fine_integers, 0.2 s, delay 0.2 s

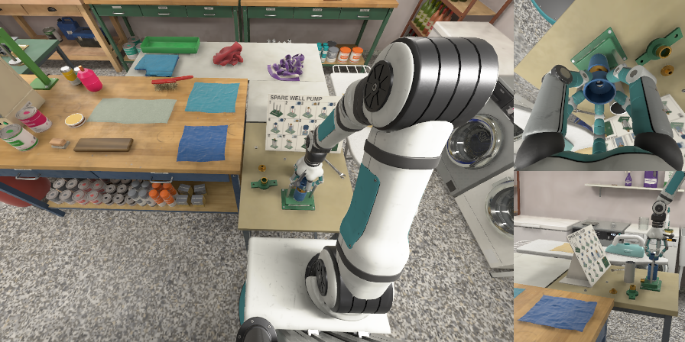R 447 6 184, 0 0 -100, 100 1 0, 48, tips 0 -31 147, 30 -10 146, 19 27 146, -19 26 147, -30 -10 147. Base. Camera 12 189 938, 54 2 -84, 3 -100 0
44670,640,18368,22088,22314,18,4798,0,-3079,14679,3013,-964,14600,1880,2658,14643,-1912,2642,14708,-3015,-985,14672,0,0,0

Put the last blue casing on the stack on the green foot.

44639,415,18225,22088,22314,26,3320,0,-2119,14337,1972,-619,14175,1085,1551,14154,-1163,1367,14192,-1651,-535,14150,-11,-19,0
